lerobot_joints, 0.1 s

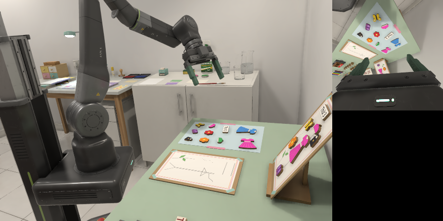R joints -40 21 94 -36 72 110, 493 135 190, 32 -46 -83, 83 56 1, 110. Torso joints 322. Base. Camera 414 -759 391, -10 94 -33, 99 7 -10
{"j1.pos": -40.2, "j2.pos": 21.2, "j3.pos": 94.1, "j4.pos": -35.6, "j5.pos": 72.3, "j6.pos": 109.7, "grip.pos": 100, "t1.pos": 322.2, "forward.pos": 0.0, "left.pos": 0.0, "turn_left.pos": 0.0}

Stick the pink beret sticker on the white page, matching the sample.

{"j1.pos": -40.3, "j2.pos": 20.9, "j3.pos": 93.7, "j4.pos": -35.5, "j5.pos": 72.9, "j6.pos": 109.3, "grip.pos": 100, "t1.pos": 296.9, "forward.pos": 0.0, "left.pos": 0.0, "turn_left.pos": 0.0}
